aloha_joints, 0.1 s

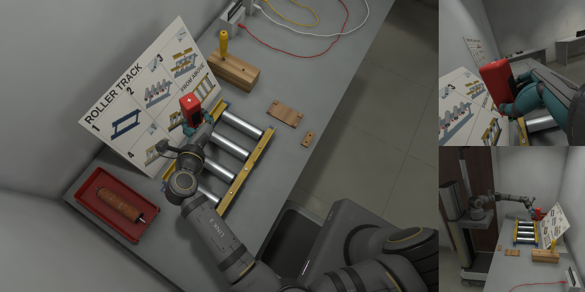R joints -58 95 -92 78 29 52 143, 633 -45 213, 77 -44 -46, -45 -89 9, 36, tips 13 17 104, 17 66 107, -2 65 109. Torso joints 557. Base. Camera 404 176 813, 19 -30 -94, -84 -54 0
[-1.017, 1.651, -1.597, 1.355, 0.501, 0.911, 2.495, 0.45, 0.013, 0.017, 0.104, 0.017, 0.066, 0.107, -0.002, 0.065, 0.109, 0.557, 0.000, 0.000, 0.000]

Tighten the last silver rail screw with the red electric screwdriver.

[-1.140, 1.630, -1.608, 1.526, 0.488, 0.915, 2.472, 0.26, 0.015, 0.041, 0.097, 0.017, 0.050, 0.104, 0.000, 0.054, 0.107, 0.557, 0.000, 0.000, 0.000]
